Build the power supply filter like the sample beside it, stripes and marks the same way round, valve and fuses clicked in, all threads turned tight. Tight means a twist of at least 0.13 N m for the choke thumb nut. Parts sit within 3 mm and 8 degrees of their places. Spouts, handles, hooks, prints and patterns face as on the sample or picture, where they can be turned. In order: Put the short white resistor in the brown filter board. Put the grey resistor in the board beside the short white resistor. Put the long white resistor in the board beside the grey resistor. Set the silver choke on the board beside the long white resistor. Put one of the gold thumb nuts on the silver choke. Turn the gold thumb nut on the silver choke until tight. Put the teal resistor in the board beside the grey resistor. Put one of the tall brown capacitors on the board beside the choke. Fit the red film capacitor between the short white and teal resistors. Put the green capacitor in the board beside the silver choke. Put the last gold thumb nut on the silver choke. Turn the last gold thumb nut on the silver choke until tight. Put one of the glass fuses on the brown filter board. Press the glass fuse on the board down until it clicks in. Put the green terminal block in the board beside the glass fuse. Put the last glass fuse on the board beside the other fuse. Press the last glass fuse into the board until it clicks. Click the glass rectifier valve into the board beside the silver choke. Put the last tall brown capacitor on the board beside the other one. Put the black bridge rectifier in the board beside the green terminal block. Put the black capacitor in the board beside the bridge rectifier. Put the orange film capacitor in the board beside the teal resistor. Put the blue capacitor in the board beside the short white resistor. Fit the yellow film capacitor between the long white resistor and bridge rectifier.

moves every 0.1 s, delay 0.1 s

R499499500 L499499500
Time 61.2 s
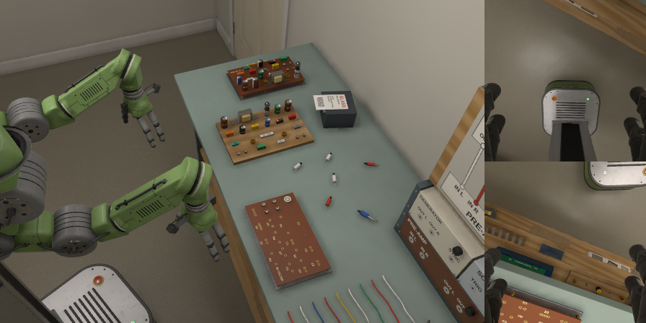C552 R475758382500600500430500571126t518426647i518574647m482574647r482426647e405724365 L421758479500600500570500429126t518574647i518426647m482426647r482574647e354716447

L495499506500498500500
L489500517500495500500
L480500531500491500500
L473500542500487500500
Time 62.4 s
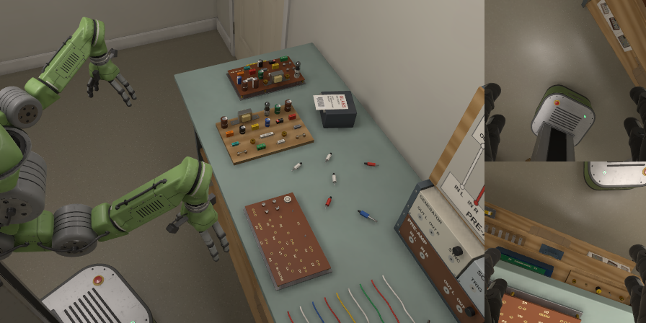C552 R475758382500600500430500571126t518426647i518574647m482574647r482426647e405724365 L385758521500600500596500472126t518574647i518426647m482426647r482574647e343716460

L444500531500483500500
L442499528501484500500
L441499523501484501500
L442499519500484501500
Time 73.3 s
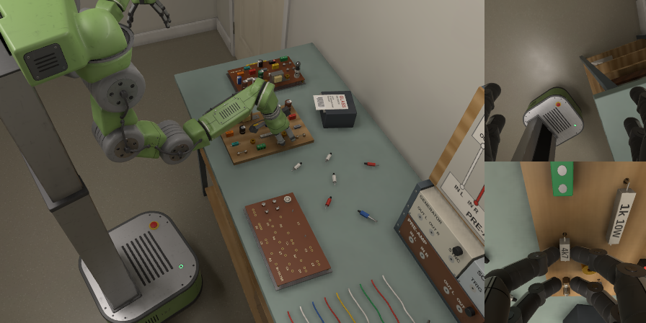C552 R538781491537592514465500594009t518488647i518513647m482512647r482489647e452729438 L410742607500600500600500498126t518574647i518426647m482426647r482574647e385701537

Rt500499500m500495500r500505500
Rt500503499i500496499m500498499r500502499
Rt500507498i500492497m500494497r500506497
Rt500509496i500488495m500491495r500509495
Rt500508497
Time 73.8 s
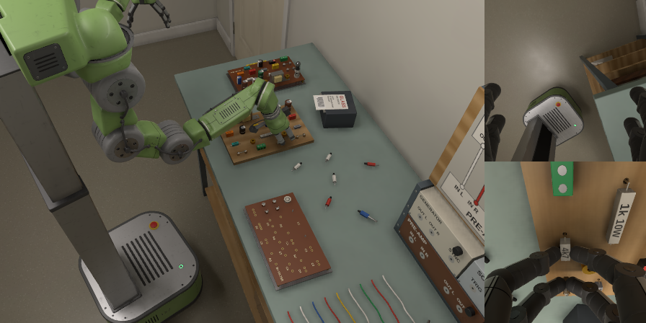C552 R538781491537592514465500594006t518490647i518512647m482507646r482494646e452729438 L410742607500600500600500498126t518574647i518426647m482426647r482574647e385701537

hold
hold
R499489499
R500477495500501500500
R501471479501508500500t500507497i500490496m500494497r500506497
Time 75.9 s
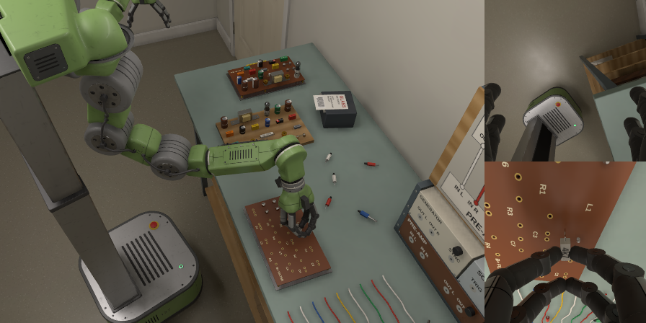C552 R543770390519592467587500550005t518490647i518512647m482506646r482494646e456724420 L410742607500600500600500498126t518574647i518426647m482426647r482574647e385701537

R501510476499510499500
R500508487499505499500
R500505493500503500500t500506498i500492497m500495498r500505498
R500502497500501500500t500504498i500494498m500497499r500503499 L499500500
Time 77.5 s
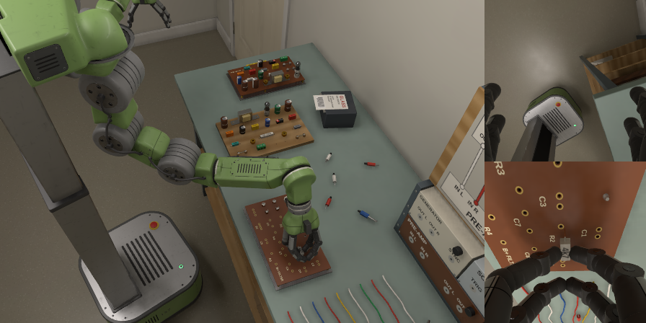C552 R543774377513592463594500533006t518490647i518512647m482507646r482494646e460724417 L410742607500600500600500498126t518574647i518426647m482426647r482574647e385701537

hold
Re500506501
hold
hold
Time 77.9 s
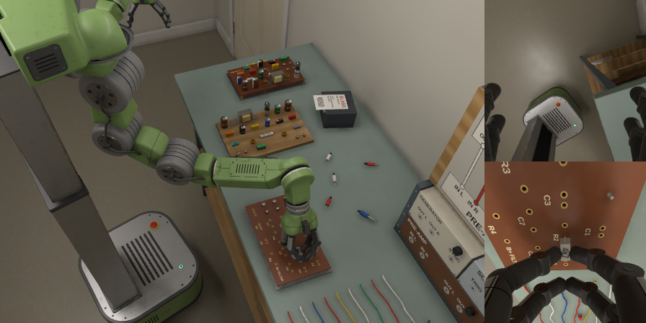C552 R543774377513592463594500533006t518490647i518512647m482507646r482494646e460724417 L410742607500600500600500498126t518574647i518426647m482426647r482574647e385701537

R499504499
R499508499
R499510499
R499508500
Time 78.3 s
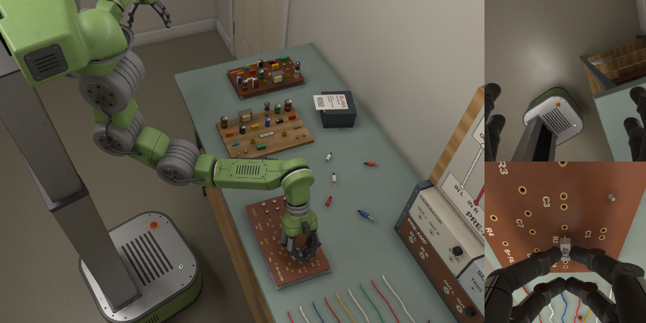C552 R543776377513592463594500533006t518490647i518512647m482507646r482494646e460725417 L410742607500600500600500498126t518574647i518426647m482426647r482574647e385701537

R499505500
hold
hold
Rt500503499i500495498m500497499r500502499
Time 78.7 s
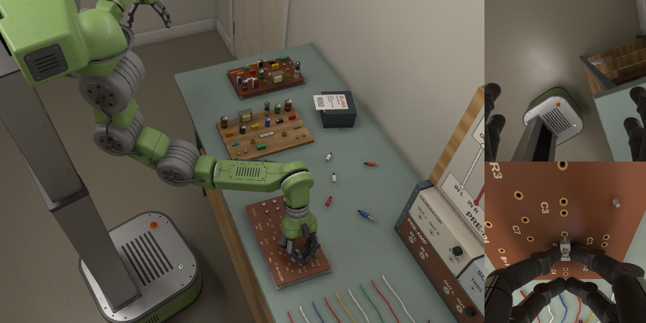C552 R543778377513592463594500533006t518490647i518512647m482507646r482494646e459726417 L410742607500600500600500498126t518574647i518426647m482426647r482574647e385701537

Rt500501500i500498500m500499500r500501500
Rt500499500i500501500m500501500r500499500
Rt500499500m500501500r500499500
Rt500498500i500502500m500502500r500498500
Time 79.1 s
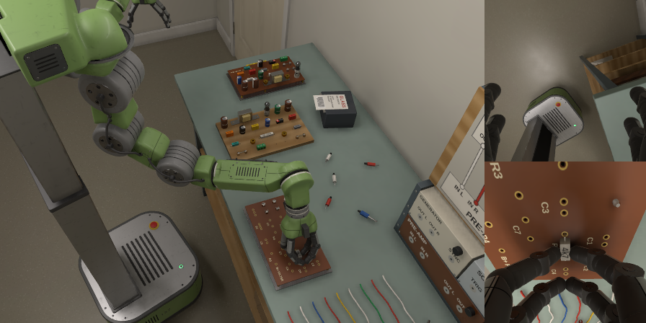C552 R543778377513592463594500533008t518489647i518512647m482507646r482493646e459726417 L410742607500600500600500498126t518574647i518426647m482426647r482574647e385701537

Rt500498500i500503500m500503500r500497500
Rt500495500i500505500m500506500r500494500
Rt500495499i500505500m500506500r500494500
Rr500495500
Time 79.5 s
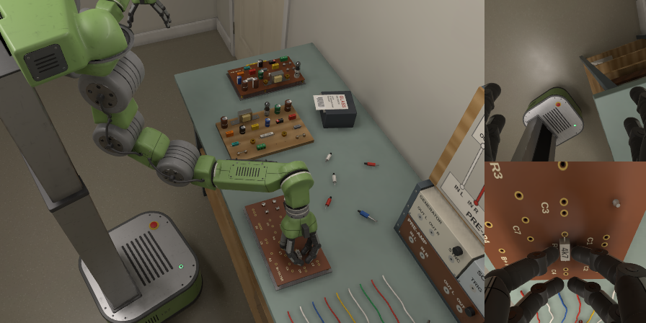C552 R543778377513592463594500533013t518486647i518515647m482511646r482490646e459726417 L410742607500600500600500498126t518574647i518426647m482426647r482574647e385701537

Rt500500499
R499498501t500502500i500501500
R500492508500498500500m500501500
R501486518501494500500t500499500m500502500r500498500
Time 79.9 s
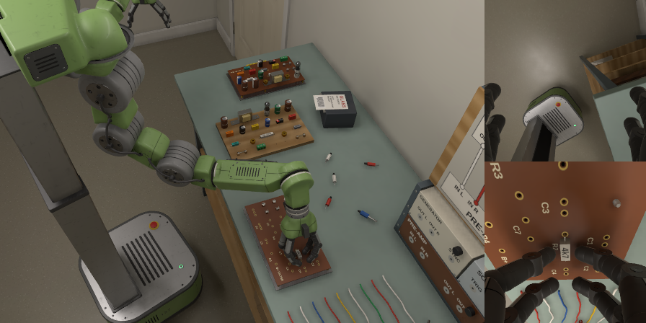C552 R543778377513592463594500533018t518484646i518518647m482515646r482485646e459726417 L410742607500600500600500498126t518574647i518426647m482426647r482574647e385701537

R502487536502487501500i500499500
R503492553503481501500t500499500
R504498564504477502500
R505500567504476503500
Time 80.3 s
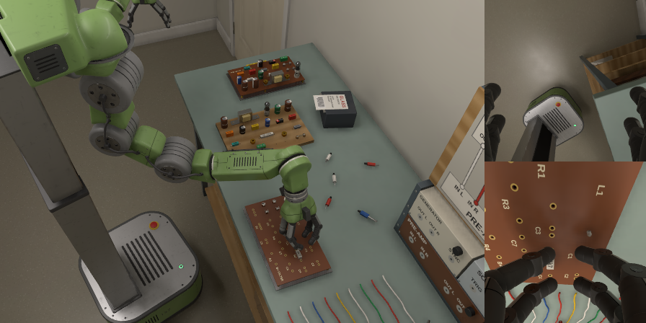C552 R544774391518593468588500548019t518483646i518518647m482516646r482483646e457725420 L410742607500600500600500498126t518574647i518426647m482426647r482574647e385701537

R506501568504476503500
R506501568504476503500
R505501567504476503500
R505501567503476504500
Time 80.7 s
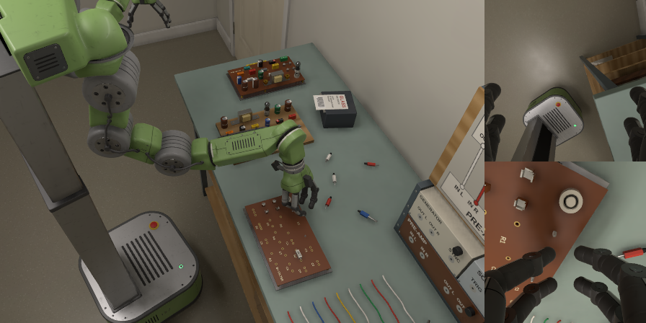C552 R546774419523595479567500574018t518483646i518517647m482517646r482483646e456725425 L410742607500600500600500498126t518574647i518426647m482426647r482574647e385701537

R506501567503476504500
R506501568503476504500
R506501568503476504500
R506501568502476504500
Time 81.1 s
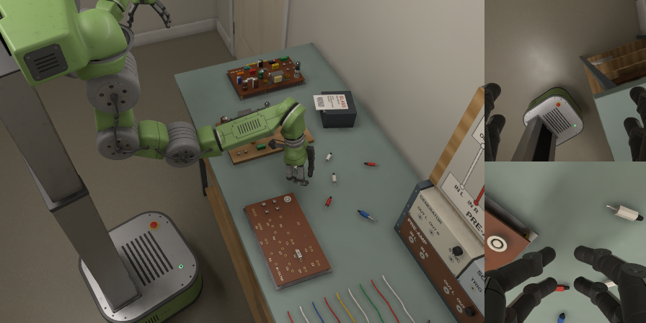C552 R549775447523597490538501592018t518483646i518517647m482517646r482483646e461723432 L410742607500600500600500498126t518574647i518426647m482426647r482574647e385701537

R506500567502476504500
R506500567502476504500
R506500567501476504500
R506500566501476504500
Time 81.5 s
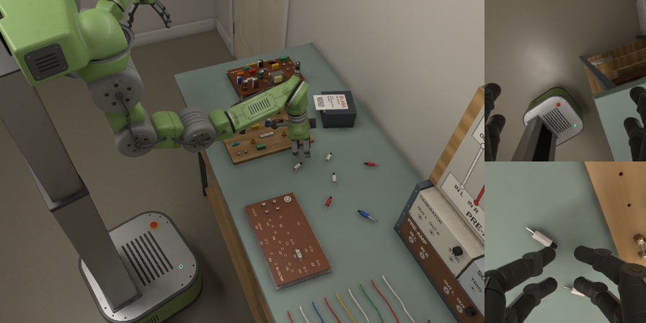C552 R551775475519598498505501600018t518483646i518517647m482517646r482483646e470718442 L410742607500600500600500498126t518574647i518426647m482426647r482574647e385701537

R506501562501478504500
R505502555500481503500
R504503540500486502500
R502503525501490501500
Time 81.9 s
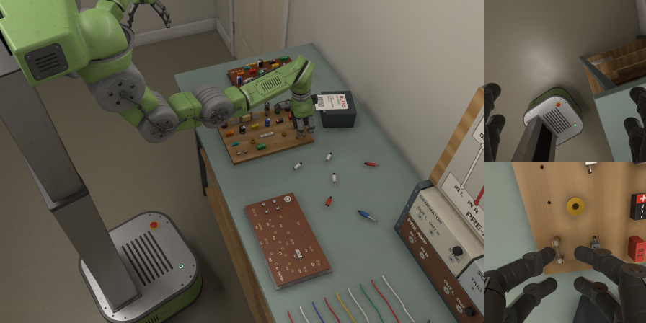C552 R553776501513599503475501597018t518483646i518517647m482517646r482483646e481709456 L410742607500600500600500498126t518574647i518426647m482426647r482574647e385701536

R501503512501494500500
R500502506
hold
hold
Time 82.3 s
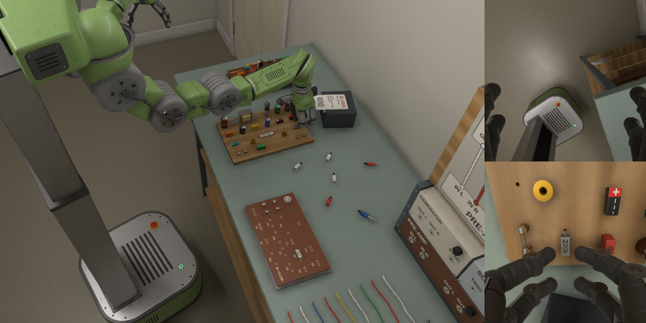C552 R554778509511599504465500594018t518483646i518517647m482517646r482483646e484705462 L410742607500600500600500498126t518574647i518426647m482426647r482574647e385701536

R500499499
hold
R500500499
R499504498
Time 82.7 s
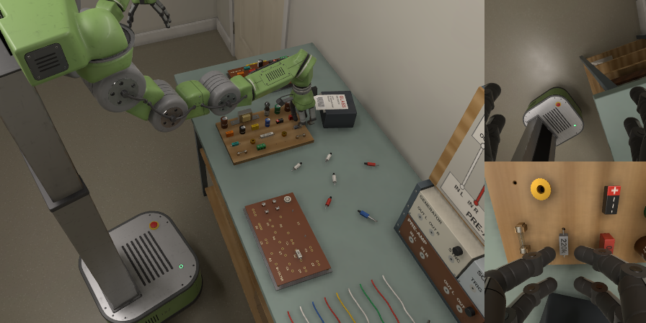C552 R554778509512599504465500594018t518483646i518517647m482517646r482483646e484705462 L410742607500600500600500498126t518574647i518426647m482426647r482574647e385701536

R499508498
R499510498
R500508499
hold
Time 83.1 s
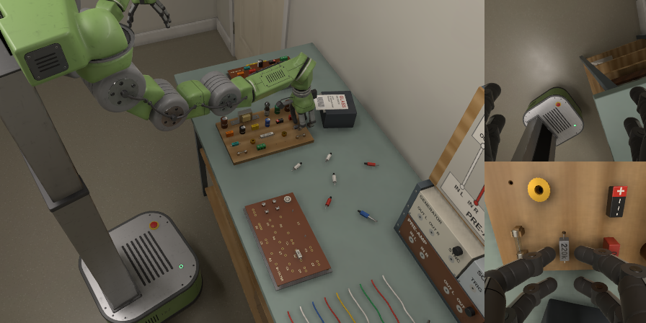C552 R554781509512599504465500594018t518483646i518517647m482517646r482483646e485706462 L410742607500600500600500498126t518574647i518426647m482426647r482574647e385701536

R499501499
hold
Rt500504500i500495500m500495500r500505500
hold
Rt500504500i500495500m500495500
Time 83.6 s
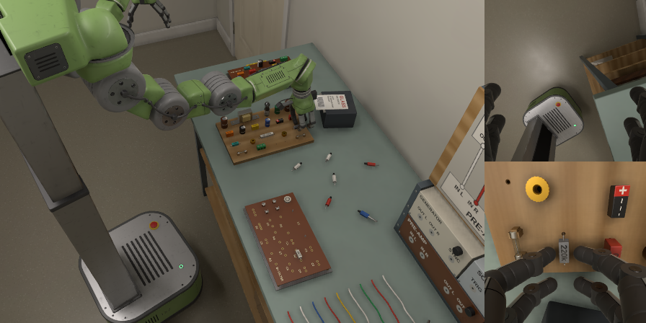C552 R554782509512599504465500594016t518484646i518516647m482516646r482484646e485706462 L410742607500600500600500498126t518574647i518426647m482426647r482574647e385701536

Rt500504500i500495500m500495500r500505500
Rt500504500i500495500m500495500r500505500
Rt500499500i500499500m500495500r500505500
Rt500499500m500495500r500505500
